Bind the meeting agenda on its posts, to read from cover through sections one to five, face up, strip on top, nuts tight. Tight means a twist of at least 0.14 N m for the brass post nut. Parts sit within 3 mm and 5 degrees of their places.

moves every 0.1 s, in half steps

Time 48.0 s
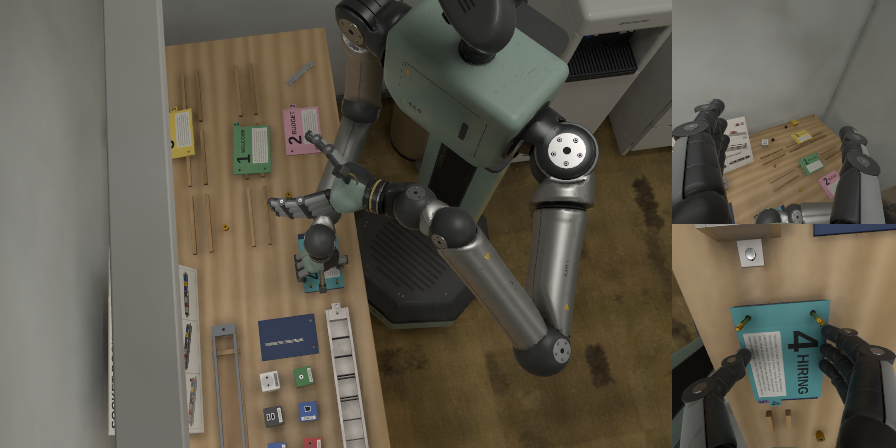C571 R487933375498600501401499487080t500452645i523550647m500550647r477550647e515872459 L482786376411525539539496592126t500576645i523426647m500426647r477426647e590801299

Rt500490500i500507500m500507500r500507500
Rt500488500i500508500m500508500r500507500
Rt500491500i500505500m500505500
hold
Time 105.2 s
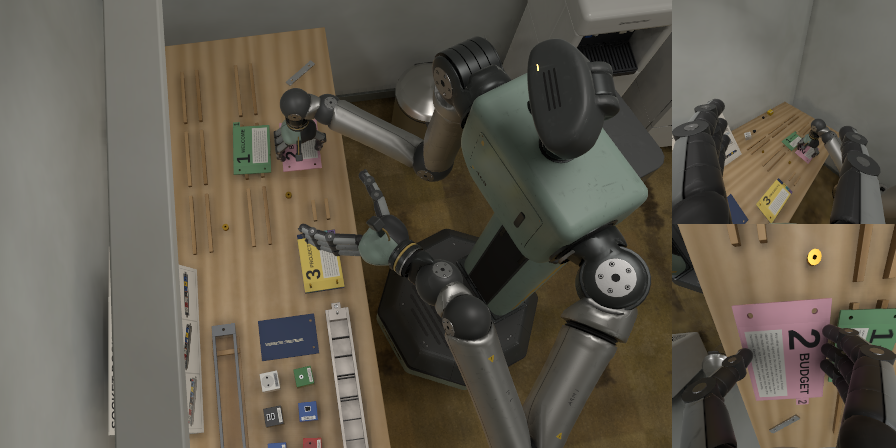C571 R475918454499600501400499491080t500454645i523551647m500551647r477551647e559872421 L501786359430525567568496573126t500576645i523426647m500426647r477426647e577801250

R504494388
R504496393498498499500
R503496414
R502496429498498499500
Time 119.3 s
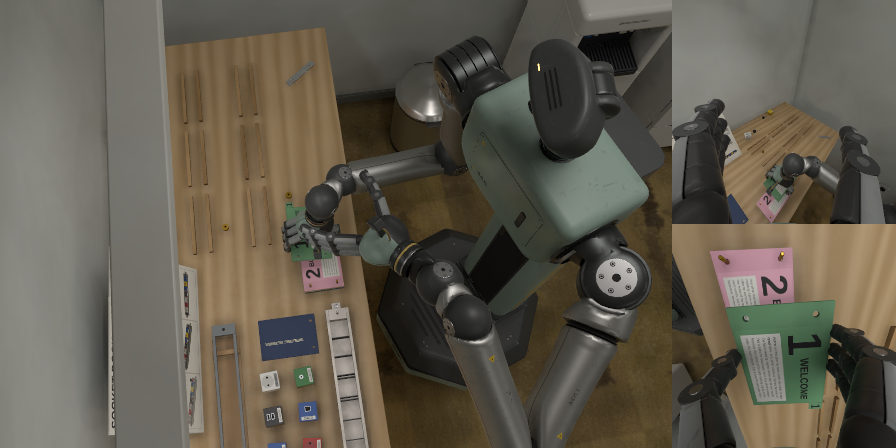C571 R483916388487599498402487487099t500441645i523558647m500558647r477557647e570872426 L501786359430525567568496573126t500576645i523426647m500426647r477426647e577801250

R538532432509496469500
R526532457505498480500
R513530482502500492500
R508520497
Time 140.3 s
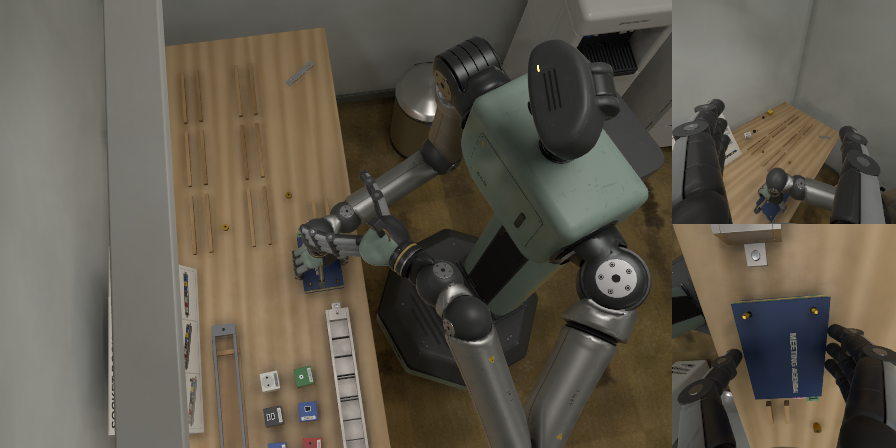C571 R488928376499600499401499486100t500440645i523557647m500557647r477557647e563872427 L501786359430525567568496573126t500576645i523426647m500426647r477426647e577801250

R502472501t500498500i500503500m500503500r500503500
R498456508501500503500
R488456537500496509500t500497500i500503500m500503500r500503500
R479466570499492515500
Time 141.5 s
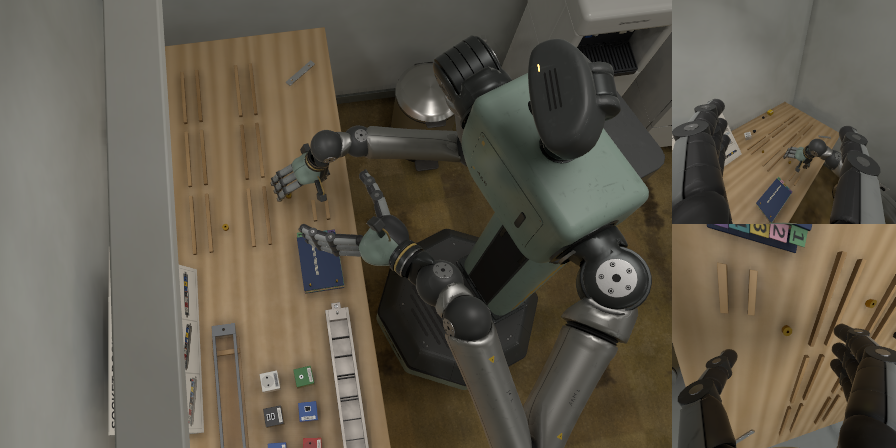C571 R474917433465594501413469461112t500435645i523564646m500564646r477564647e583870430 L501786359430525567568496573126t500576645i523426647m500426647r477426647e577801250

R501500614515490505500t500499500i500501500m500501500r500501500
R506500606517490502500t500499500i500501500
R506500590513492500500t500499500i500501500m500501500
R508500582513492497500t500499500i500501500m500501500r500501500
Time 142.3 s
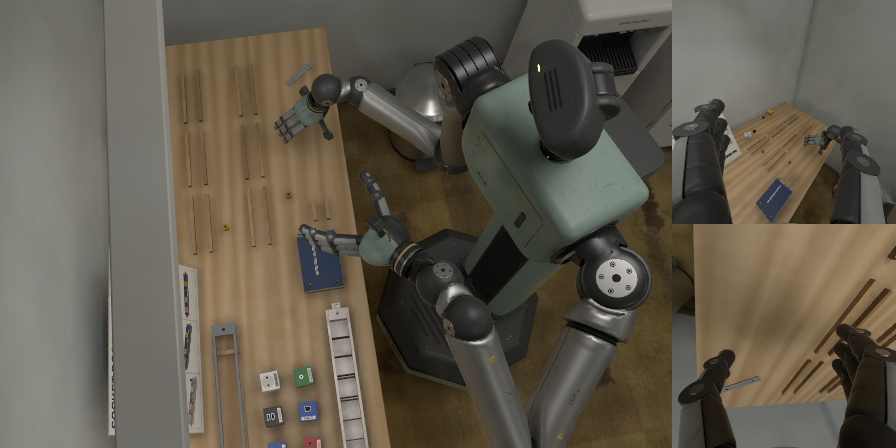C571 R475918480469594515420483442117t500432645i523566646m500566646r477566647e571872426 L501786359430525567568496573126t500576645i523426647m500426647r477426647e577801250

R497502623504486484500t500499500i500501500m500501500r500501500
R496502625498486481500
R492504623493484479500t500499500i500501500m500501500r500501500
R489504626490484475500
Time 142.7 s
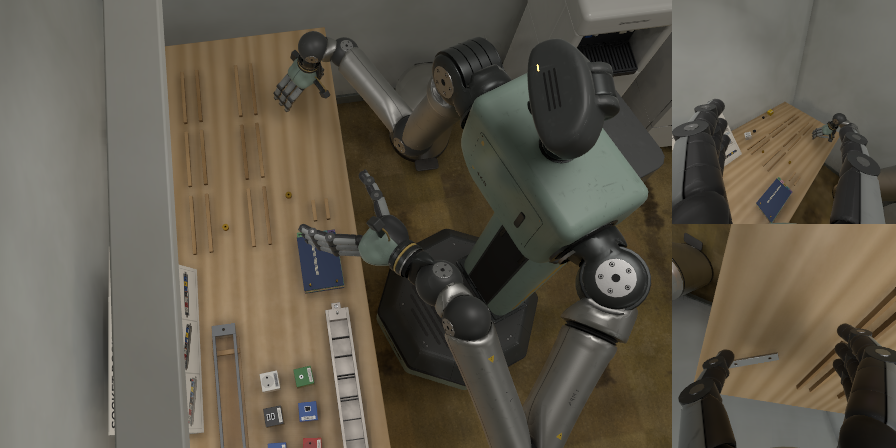C571 R474919508482598509426493433119t500431645i523567646m500567646r477568646e547870438 L501786359430525567568496573126t500576645i523426647m500426647r477426647e577801250

R490504620488484474500t500499500i500501500m500501500r500501500
R492506610487486476500
R496514581491490482500
R500522540496496491500
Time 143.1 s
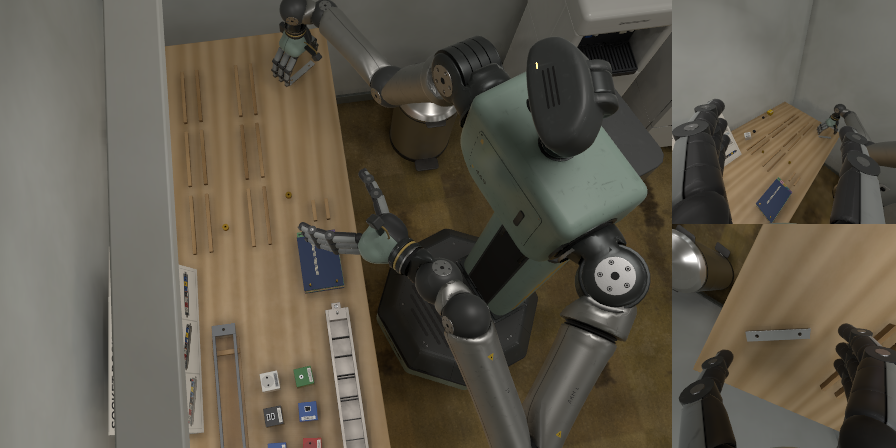C571 R471922528498600500431498427121t500430645i523568646m500568646r477568646e533859464 L501786360430525567568496573126t500576645i523426647m500426647r477426647e577801250

R503514513499498497500
R504502502
R504498497500500500500
hold
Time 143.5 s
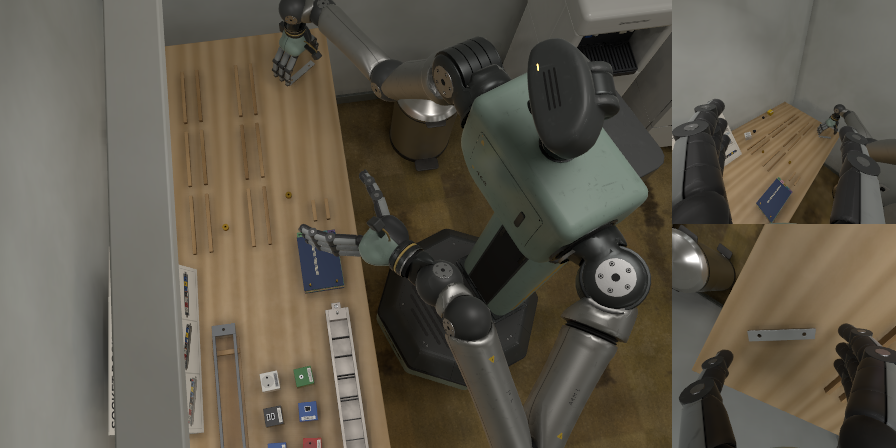C571 R471923529498600499432498427121t500430645i523568646m500568646r477568646e533857468 L501786359430525567568496573126t500576645i523426647m500426647r477426647e577801250

hold
Ri500501500
R503498499t500499500i500506499m500501500r500506499
Rt500497501i500515495m500503501r500513496
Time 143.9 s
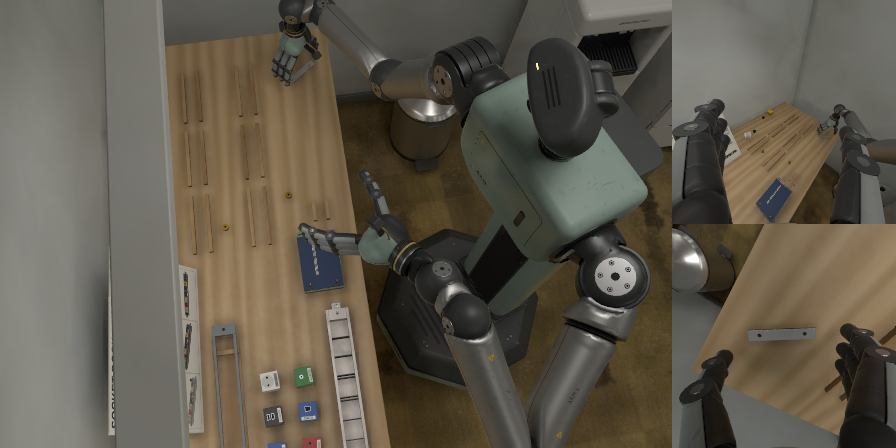C571 R471923529498600499432498427122t500429645i523572646m500569646r477572646e533857468 L501786360430525567568496573126t500576645i523426647m500426647r477426647e577801250

Rt500496500i500526488m500505500r500525489
Rt500496500i500525486r500525487
Ri500519488m500502500r500519488
Rr500511492
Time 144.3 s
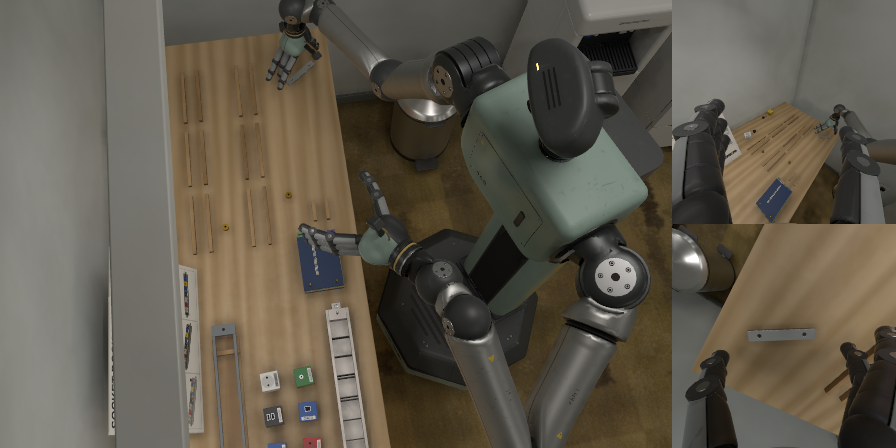C571 R471923529498600499432498427126t500425645i523600631m500574646r477599632e533857468 L501786360430525567568496573126t500576645i523426647m500426647r477426647e577801250

hold
Ri500501499
R503498499t500502500m500498500
R503502499t500504501m500494502
R503506499502502501500t500511504i500496503m500483505r500499500
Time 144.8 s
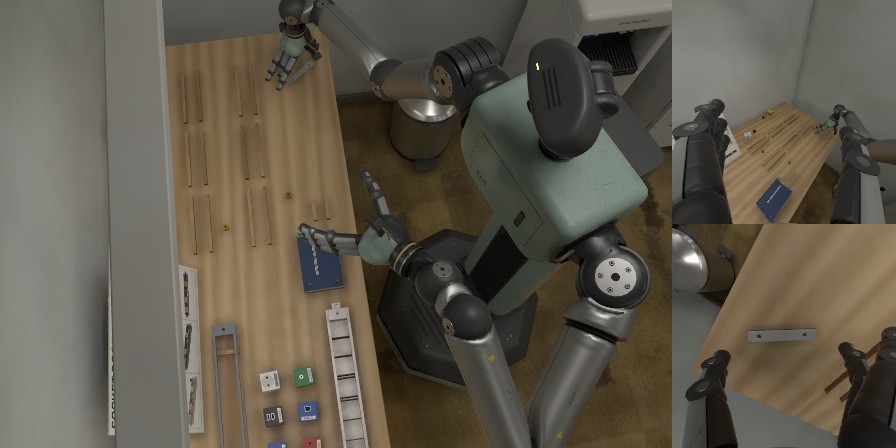C571 R471924529498600499432498427126t500427645i523602630m500570647r477601631e533857468 L501786360430525567568496573126t500576645i523426647m500426647r477426647e577801250

R503508499t500502500i500501500m500498500r500502498
R504508497500502500500t500502500i500501499m500499500r500502498
R504506497500502500500t500510502i500498502m500485502r500502499
R503506499502502501500t500499499i500501499m500502498r500504497
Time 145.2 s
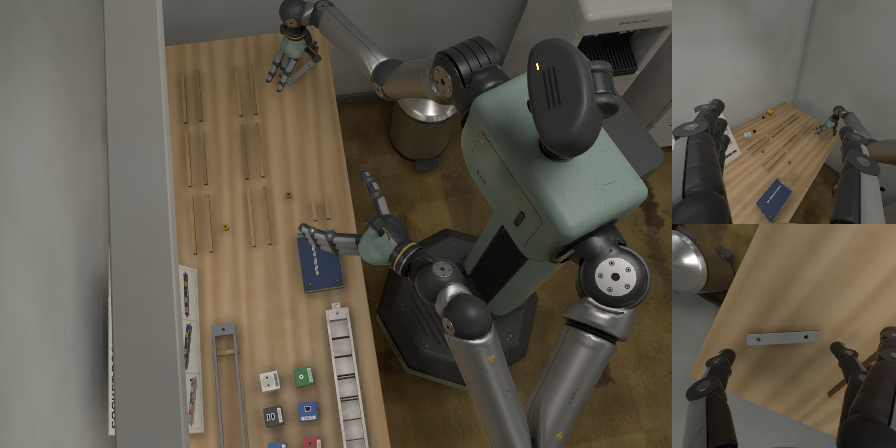C571 R471926529498600500430499428107t500434647i523601631m500559650r477600632e534857468 L501786360430525567568496573126t500576645i523426647m500426647r477426647e577801250

R503508499503502499500t500501498m500502497
R503508499t500500498m500506497
R503508499502502501500t500503498m500500498
R504508497t500505499m500497499
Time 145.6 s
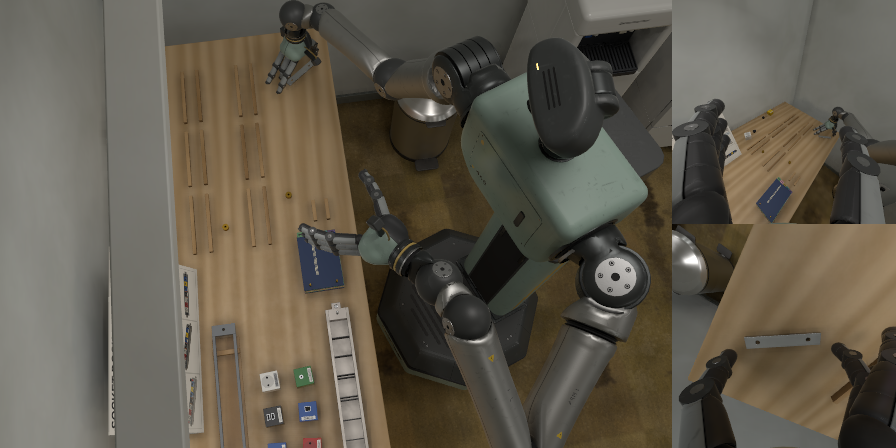C571 R471928529499600501429500429110t500435645i523602629m500563647r477601631e535857469 L501786360430525567568496573126t500576645i523426647m500426647r477426647e577801250

R504508497500502500500t500505500m500496500
R504508497500502500500t500504500m500495500
R503512499502502501500m500495500
R503516499t500502500
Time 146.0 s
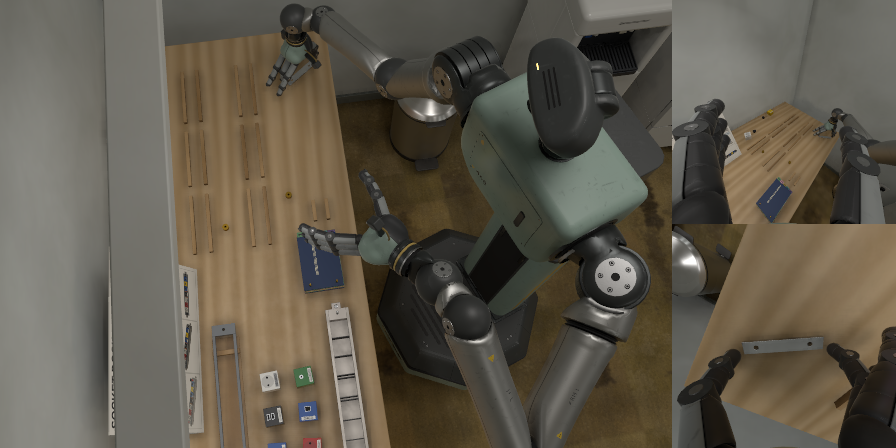C571 R472931529499600502428500430100t500440645i523602629m500557646r477601631e536857469 L501786360430525567568496573126t500576645i523426647m500426647r477426647e577801250

R503516499t500502500
R503514499t500503500
R502508501t500506501i500498502m500487501r500500499
Rt500505501i500497503m500489501r500499501
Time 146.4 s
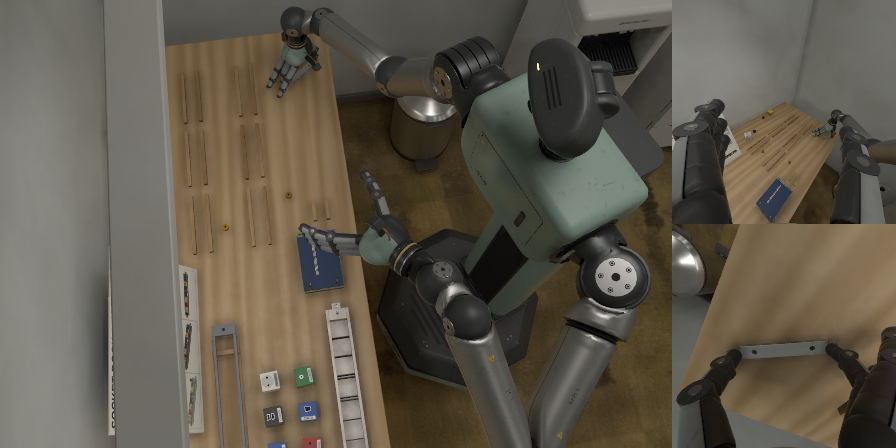C571 R471934529499600502428501430097t500441645i523602630m500556646r477600632e536857470 L501786359430525567568496573126t500576645i523426647m500426647r477426647e577801250

Rt500505501i500496504m500489501r500498501
Ri500494505r500499500
Ri500496503r500499501
R503506499r500494504
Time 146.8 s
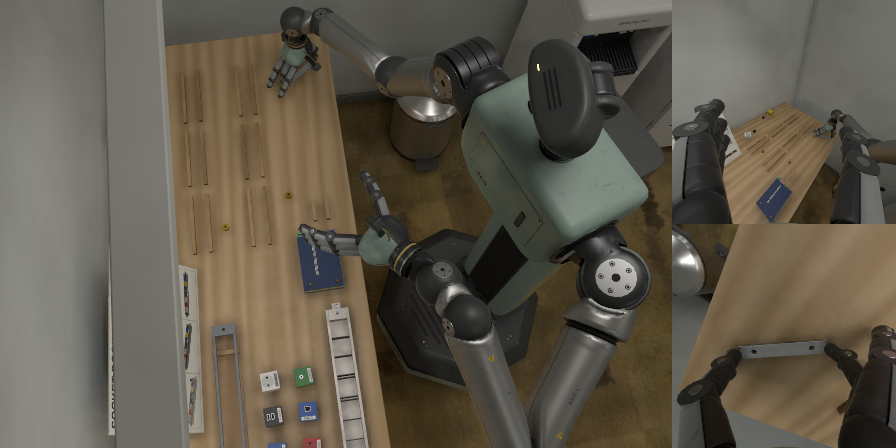C571 R471934529499600502428501430097t500440645i523596635m500555646r477598633e536857470 L501786359430525567568496573126t500576645i523426647m500426647r477426647e577801250

R503508499i500496503
R504508497i500494504r500494504
Rt500505501i500493504m500492501r500494504
Rt500504501i500495503m500493501
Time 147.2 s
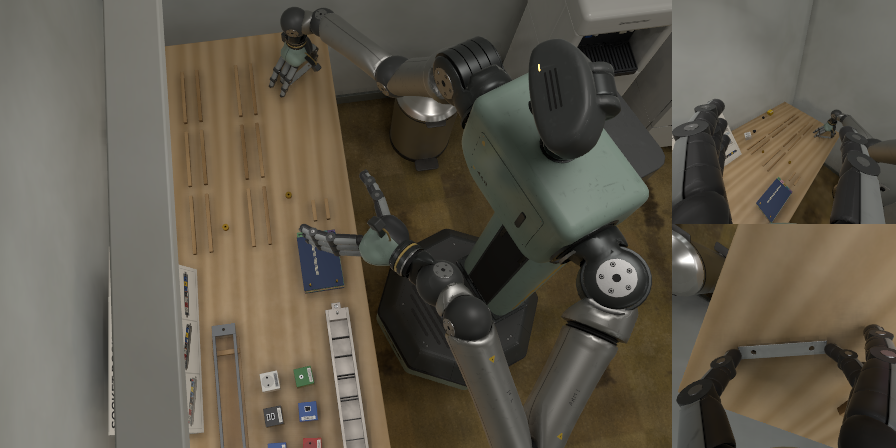C571 R471934529498600502428500430098t500440645i523589639m500555646r477590639e536857471 L501786359430525567568496573126t500576645i523426647m500426647r477426647e577801250

Rt500503501m500494501r500497502
Rt500505501i500501499m500492501r500501499
R503504499t500507501i500503498m500490501r500503498
R503502499i500504498r500504497
Rr500504498
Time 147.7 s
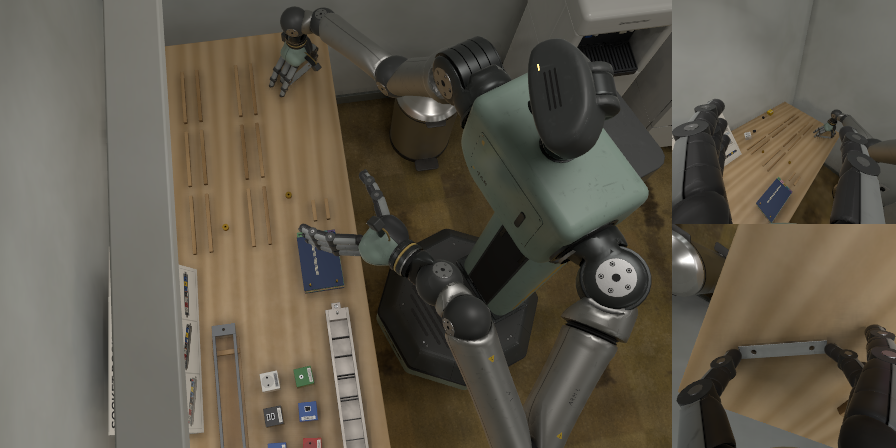C571 R471934529498600502428500430097t500440645i523593637m500555646r477592637e536857471 L501786360430525567568496573126t500576645i523426647m500426647r477426647e577801250

R504502497i500502499
R504500497
hold
Rr500501499
hold
R503500499
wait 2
R503498499
hold
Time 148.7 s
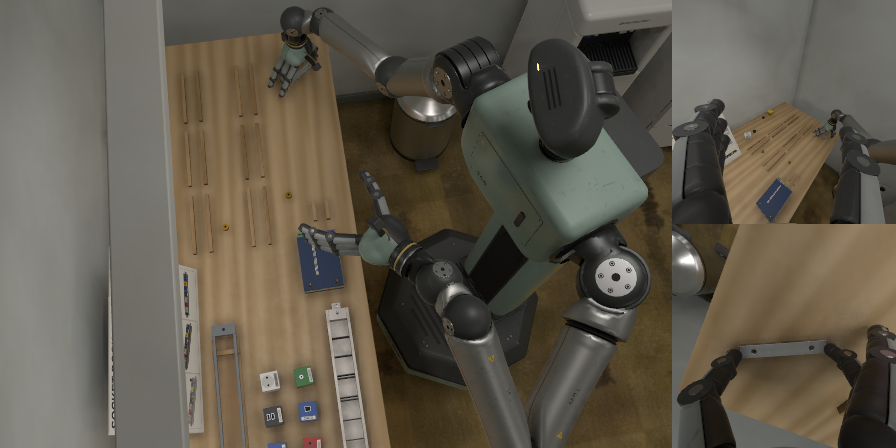C571 R471933529498600502429500430095t500441645i523593637m500554647r477594636e536857470 L501786360430525567568496573126t500576645i523426647m500426647r477426647e577801250

Rt500506500m500489500r500499500
R504500497
R504500497t500507500m500491500
R504496497t500508500m500490500
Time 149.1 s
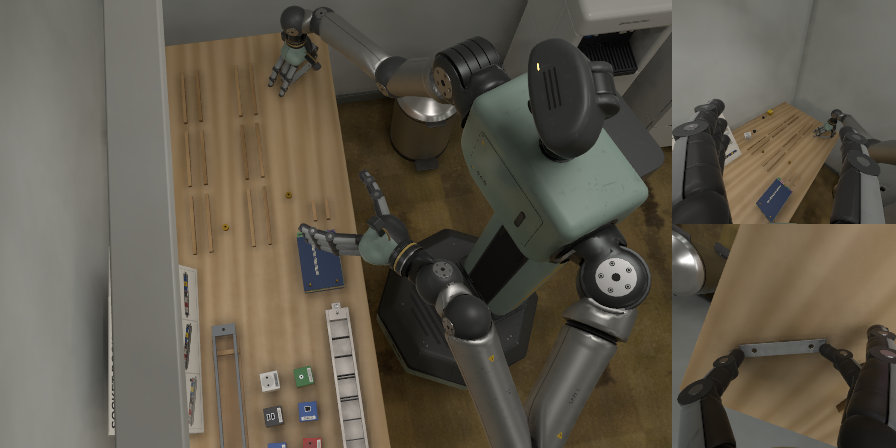C571 R471933529498600502429500430087t500444645i523593637m500549646r477593636e536857470 L501786360430525567568496573126t500576645i523426647m500426647r477426647e577801250

R504492497t500508500i500499501m500489500r500499501
R503484499t500507501i500498501m500490500r500498502
R502472501t500507501m500490500
R501458498t500508500m500488499r500496503
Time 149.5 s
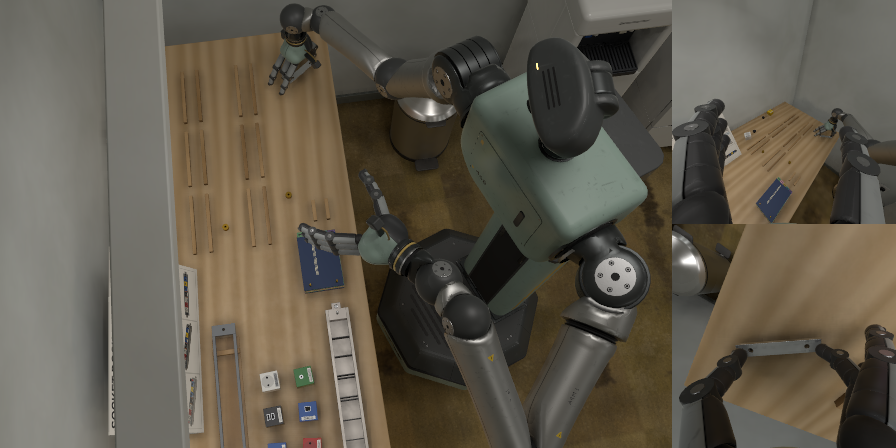C571 R471930529499600502428500430080t500447645i523591638m500544647r477592637e536857469 L501786360430525567568496573126t500576645i523426647m500426647r477426647e577801250

R502448496t500509500i500496502m500487499r500496503
R501440498t500510500i500496503m500486499r500496503
R503442499t500511500i500495503m500484499r500496502
R503462499t500512500i500496502m500483498r500498501
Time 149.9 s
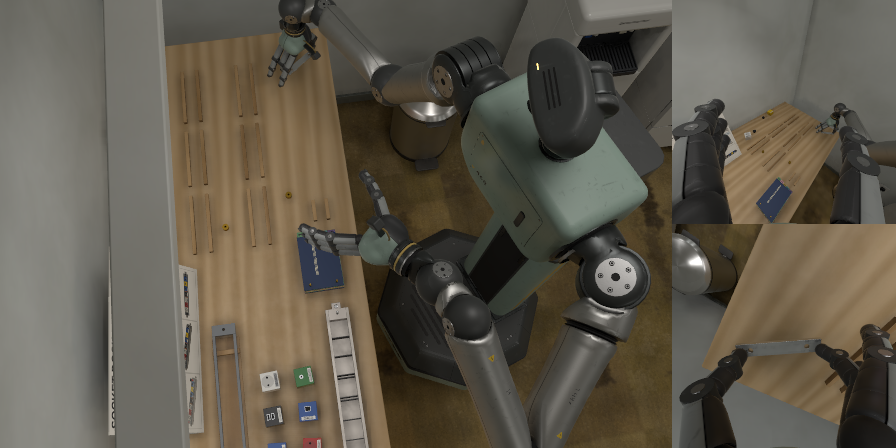C571 R472918528498600502428500430080t500447645i523588640m500544647r477587641e533858465 L501786360430525567568496573126t500576645i523426647m500426647r477426647e577801250

Rt500513500i500497502m500481498r500498501
Rt500514500i500497502m500480498r500496502
Rt500515500i500496502m500478497
Rt500516500m500477497r500496502
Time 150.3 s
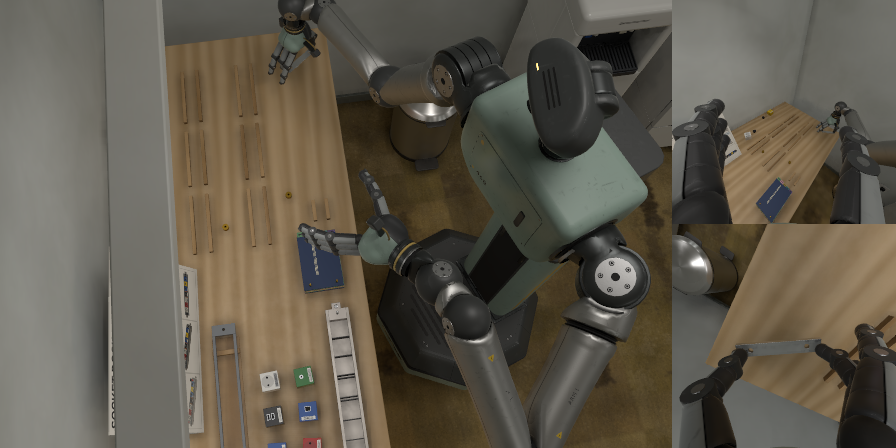C571 R472917528499600502428500430080t500447645i523582643m500544647r477583643e532858465 L501786360430525567568496573126t500576645i523426647m500426647r477426647e577801250

Rt500517500i500497501m500476497r500496502
Ri500497501r500496502
R502496496
hold
hold
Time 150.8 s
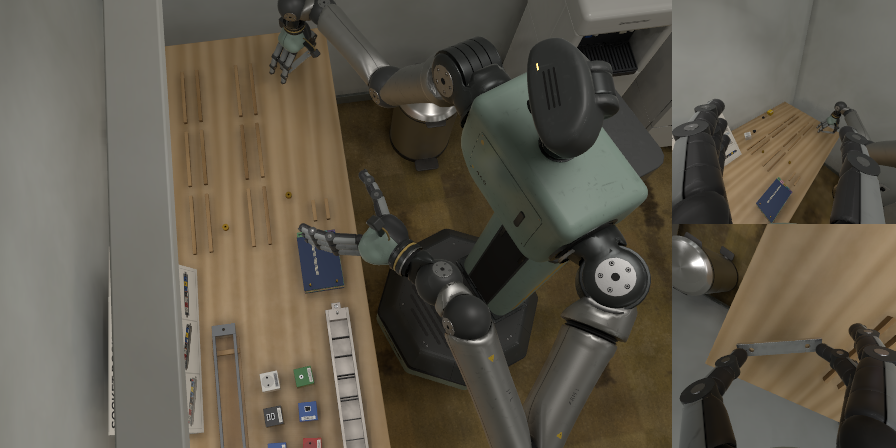C571 R472917528499600502428500430081t500447646i523579644m500545647r477579645e532858464 L501786360430525567568496573126t500576645i523426647m500426647r477426647e577801250

hold
hold
R504496473500504500500
R507496441500506500500
R509496411500510500500
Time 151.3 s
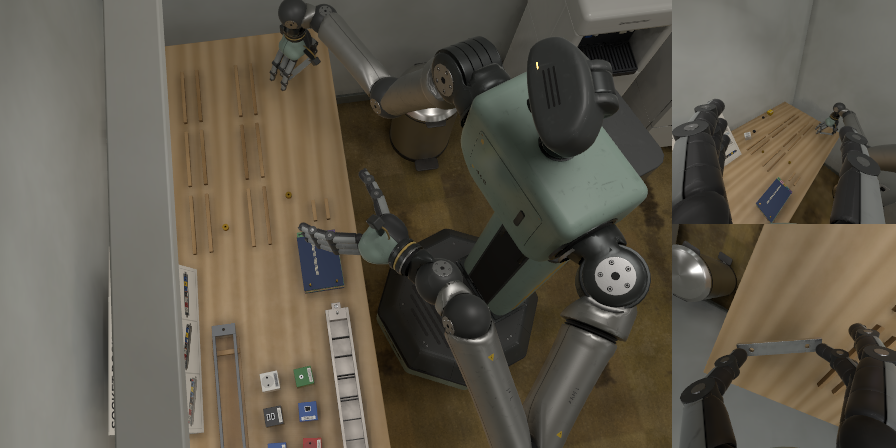C571 R473917520499600502426500433081t500447646i523579644m500545647r477579645e533861458 L501786360430525567568496573126t500576645i523426647m500426647r477426647e577801250

R510496386500512500500
R509496379500514500500
R510496376498514499500
R507496378498514499500
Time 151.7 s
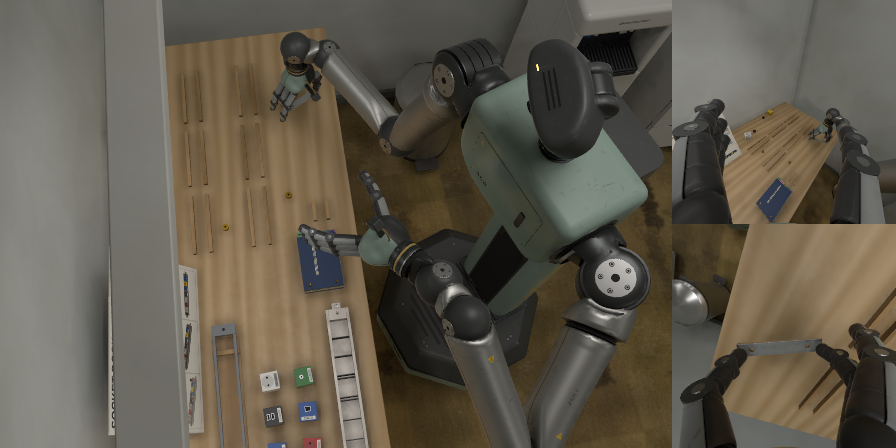C571 R475917493499600502419500441081t500447646i523579644m500545647r477579645e538868436 L501786359430525567568496573126t500576645i523426647m500426647r477426647e577801250

R502498378498514499500
R499498377498514499500
R496496377500514500500e533504443
R493496378500514500500e533502452
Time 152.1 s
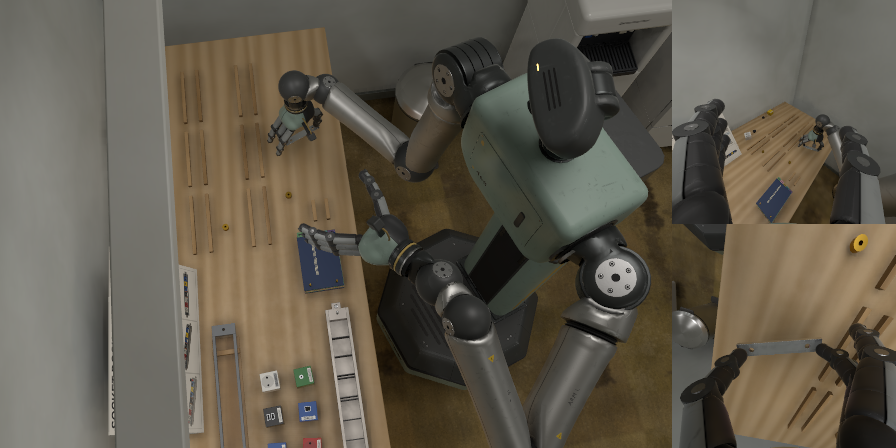C571 R474917465499600502413500450081t500447646i523579644m500545647r477579645e546870421 L501786360430525567568496573126t500576645i523426647m500426647r477426647e577801250

R492498386498512499500
R493498403498510499500
R493498416498510499500
R493498416498510499500
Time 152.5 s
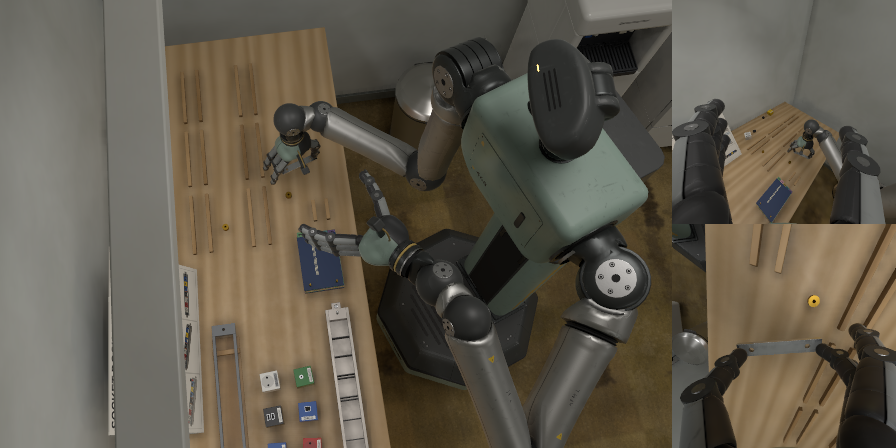C571 R472917444500600501409500458081t500447646i523579644m500545647r477579645e553871415 L501786359430525567568496573126t500576645i523426647m500426647r477426647e577801250

R494498403498510499500
R497498389499512502500
R502496380499514502500
R510496382498514499500
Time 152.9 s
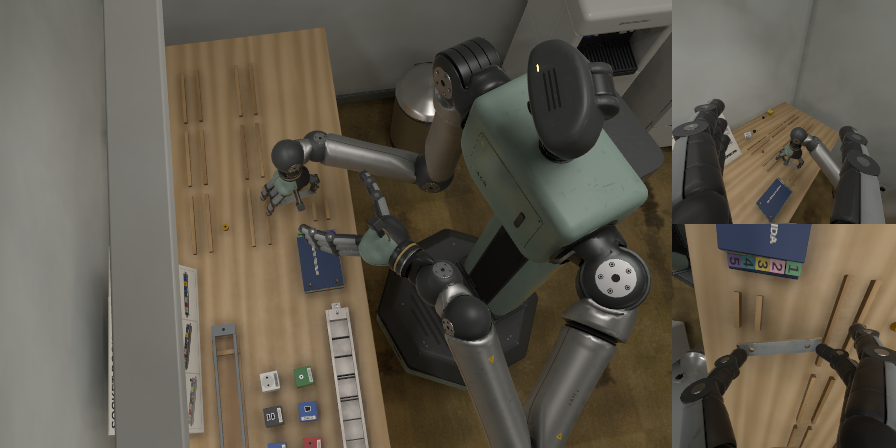C571 R471917418499600501406500467081t500447646i523579644m500545647r477579645e557871414 L501786359430525567568496573126t500576645i523426647m500426647r477426647e577801250

R518498379498514499500
R527498384500514500500
R535496385500514500500
R542498389498514499500e511498492
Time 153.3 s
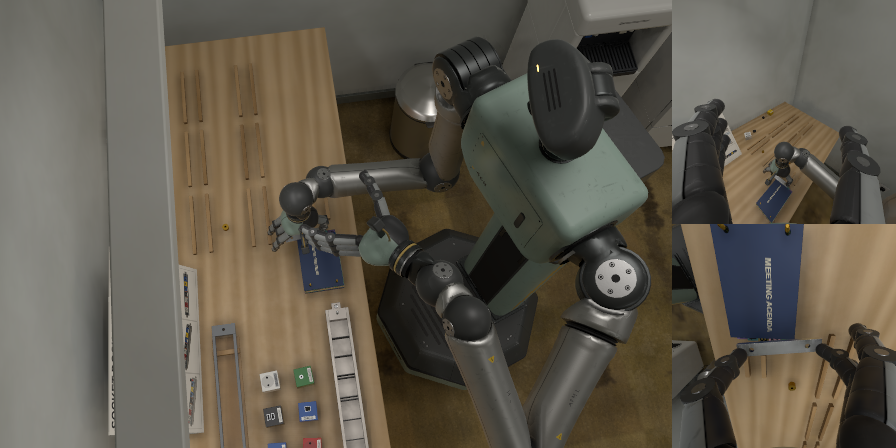C571 R477917392500600501403500477081t500447646i523579644m500545647r477579645e560871415 L501786359430525567568496573126t500576645i523426647m500426647r477426647e577801250

R545498391497514501500e509498491
R545498402497512501500
R540502415498510499500
R529514443498508499500
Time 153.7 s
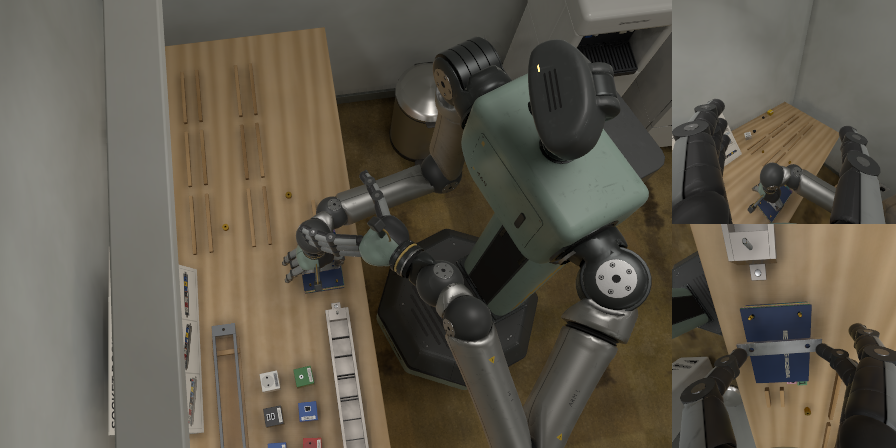C571 R487918371500600501401500486081t500447646i523579644m500545647r477579645e562871414 L501786359430525567568496573126t500576645i523426647m500426647r477426647e577801250

R512524475
R505518494
hold
hold
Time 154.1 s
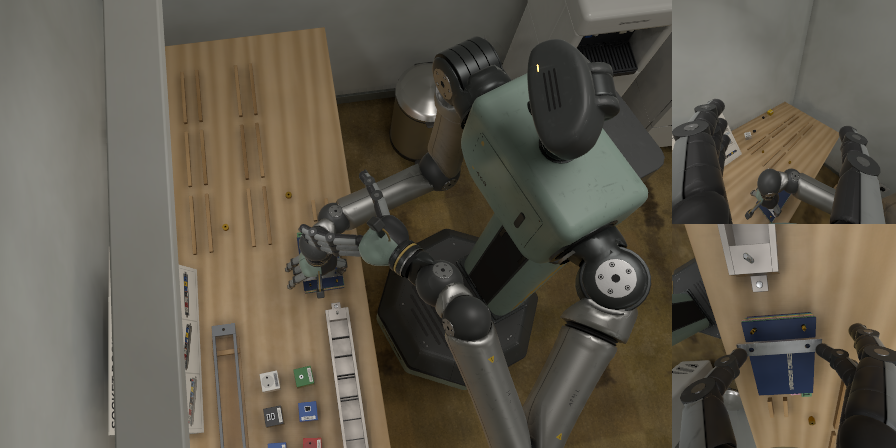C571 R487921369500600500401500487081t500447646i523579644m500545647r477579645e561871416 L501786359430525567568496573126t500576645i523426647m500426647r477426647e577801250

R502498501
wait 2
R501500503
R500500504
hold
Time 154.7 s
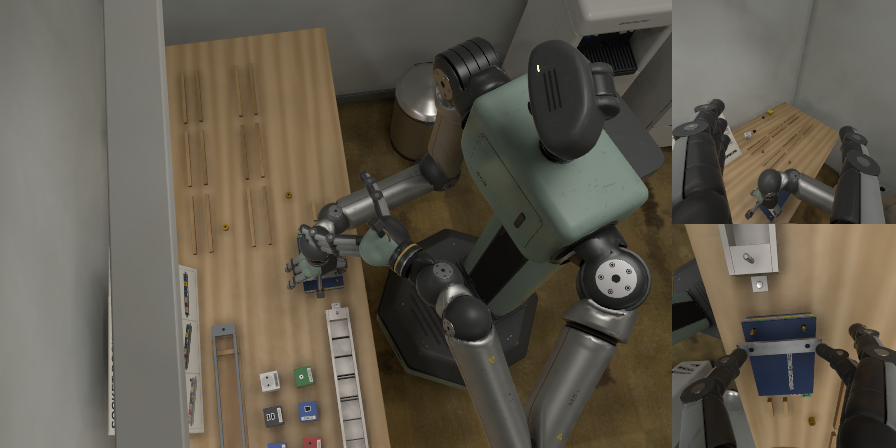C571 R487921369500600500401500487081t500447646i523579644m500545647r477579645e561871416 L501786359430525567568496573126t500576645i523426647m500426647r477426647e577801250

hold
hold
R503500490
R505504480500502500500
R504506482
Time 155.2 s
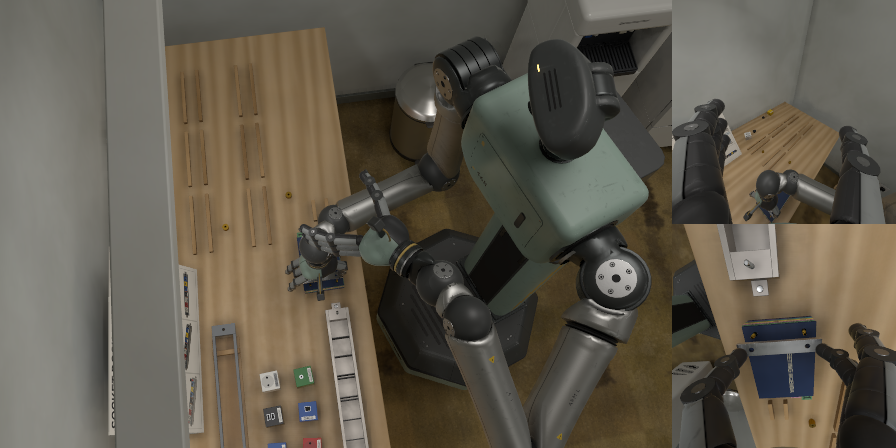C571 R488922367500600500401500487081t500447646i523579644m500545647r477579645e560871416 L501786359430525567568496573126t500576645i523426647m500426647r477426647e577801250

R502506487
R501504494
hold
hold
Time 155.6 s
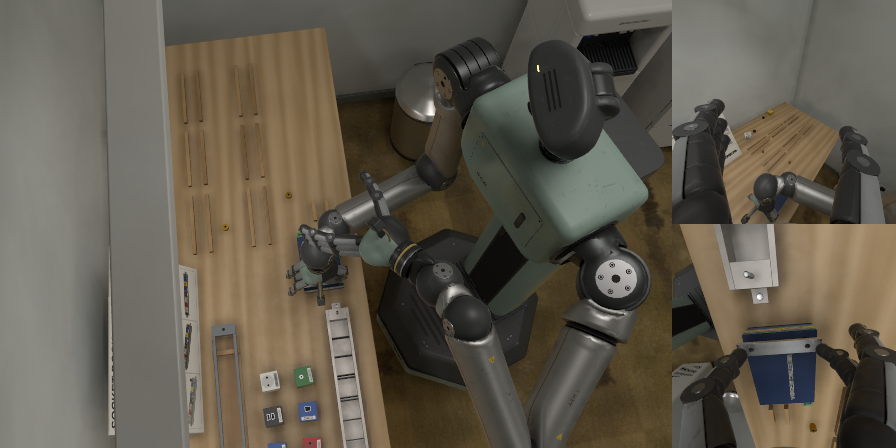C571 R488923365500600500401500488081t500447646i523579644m500545647r477579645e559871416 L501786359430525567568496573126t500576645i523426647m500426647r477426647e577801250

R502502501
R502506501
R503508504
R503506504
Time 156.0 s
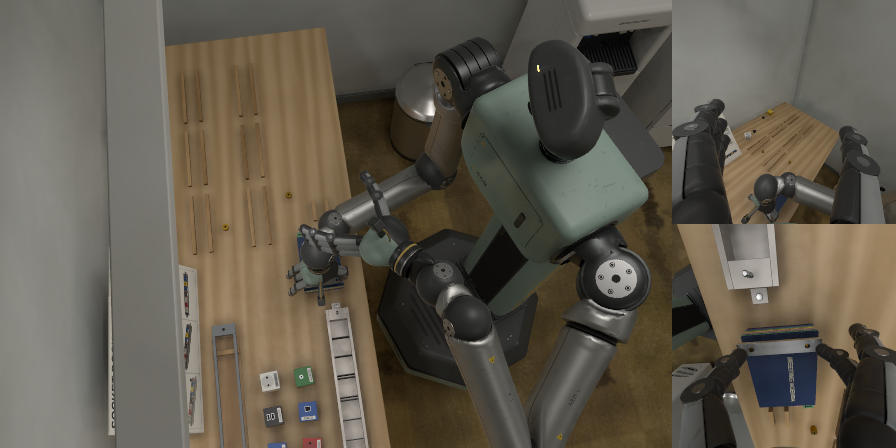C571 R488925365500600500401500488081t500447646i523579644m500545647r477579645e559871416 L501786359430525567568496573126t500576645i523426647m500426647r477426647e577801250

R502504501
hold
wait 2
R502500501
R502504501
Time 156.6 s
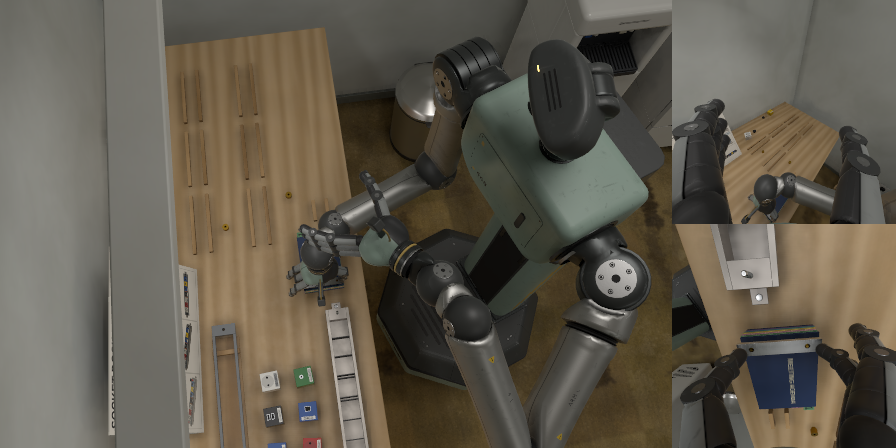C571 R488925365500600500401500488081t500447646i523579644m500545647r477579645e559871417 L501786359430525567568496573126t500576645i523426647m500426647r477426647e577801250

R501506503
R501506503
hold
hold
